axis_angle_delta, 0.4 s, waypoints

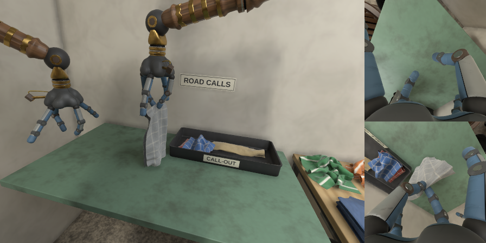R 605 71 284, -1 0 -100, 1 100 0, 0, tips 0 -9 180, 115 0 177, 0 10 180, -116 0 177. L 517 428 148, 0 0 -100, 11 99 0, 55, tips 0 37 179, 146 0 157, 0 -37 179, -146 0 157. Base. Camera -42 -196 485, 90 22 -36, 26 -96 6

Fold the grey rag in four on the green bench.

right position: 0.7 -4.2 3.4; rotation: -0.34 -0.02 0.94 0.4; thumb: 0.0 1.4 -0.8; index: 0.0 0.0 0.0; middle: 0.0 -1.8 -1.0; ring: 0.0 0.0 0.0
left position: 0.0 0.0 0.0; gripper: 5.5; thumb: 0.0 0.0 0.0; index: 0.0 0.0 0.0; middle: 0.0 0.0 0.0; ring: 0.0 0.0 0.1
base: 0.0 0.0 0.0
